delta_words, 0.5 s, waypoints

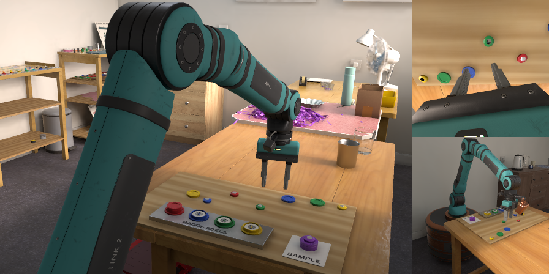R 204 439 1042, -1 100 0, -97 -1 22, 49. Camera 508, 1 29 96, 100 -3 0

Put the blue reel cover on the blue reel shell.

R right 46 down 39 away 14 tipaway 0
